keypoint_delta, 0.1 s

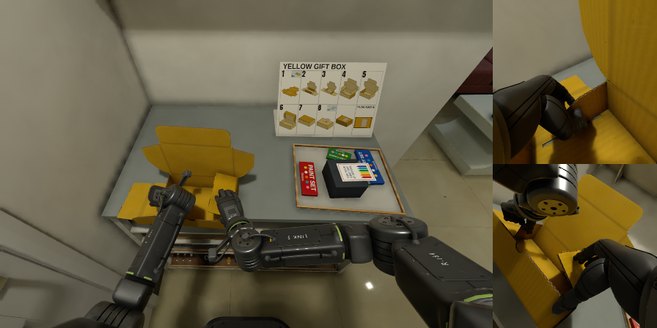R -74 606 313, -23 87 43, -29 -49 83, 76, tips 13 -8 104, 17 80 107, 4 82 105, -10 82 102, -24 85 87. L -274 659 404, -1 88 47, 98 9 -16, 0, tips 18 -30 90, 16 -42 91, 6 -38 53, -9 -36 47, -18 -35 42. Base. Camera 1456, 0 78 63, 100 0 0

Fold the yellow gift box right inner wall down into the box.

R499501504502499502503505495t500502501i500503499m500500501r500500500l500501499 L500507500504501498495500499t499485492i504516487m500500500r500501500l501501501 B500500500
